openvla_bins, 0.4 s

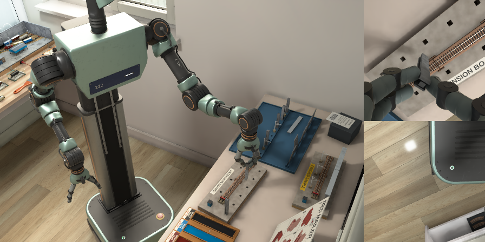R -459 336 1925, 3 77 64, 81 -39 43, 126, tips 0 -75 146, 12 74 147, -12 74 147. L 265 175 1680, 4 77 64, -97 18 -15, 8, tips 0 10 145, 12 -12 145, -12 -19 147. Base. Camera 2139, -4 -77 -64

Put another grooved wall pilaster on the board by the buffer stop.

128 128 128 128 128 128 255 128 128 128 128 128 128 128 128 128 106 153 98 124 51 63 0 128 128 128 128 128 128 128 128 128 128 128 128
